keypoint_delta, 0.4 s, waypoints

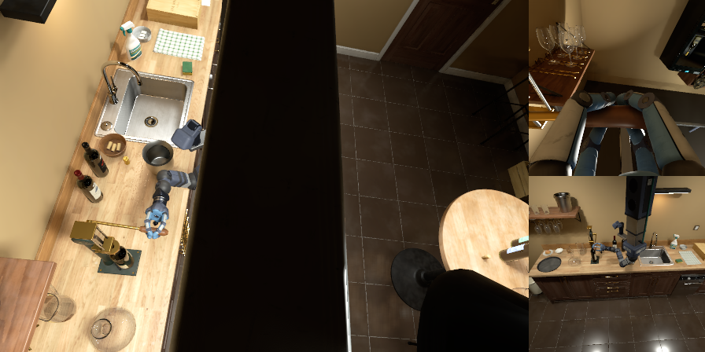R -221 1385 367, -2 -27 -96, 82 -56 14, 7, tips 0 -13 145, 10 0 145, -2 10 143, -10 0 143. Base. Camera 1793, 16 89 43, 98 -18 0

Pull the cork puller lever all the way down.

R479550507507529497499545490t500507497i494502497m503487493r509500496
